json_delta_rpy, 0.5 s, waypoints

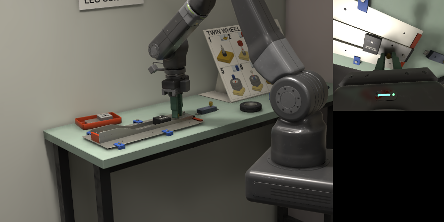R 506 -165 38, -1 0 -100, -1 -100 0, 19. Camera -296 1410 535, 45 -85 -27, -89 -46 -5

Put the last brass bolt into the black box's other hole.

{"arm": {"position": {"x": -1.4, "y": -6.0, "z": 21.9}, "rotation": {"roll": 0.0, "pitch": 0.0, "yaw": 15.1}, "grip": 0.20}}
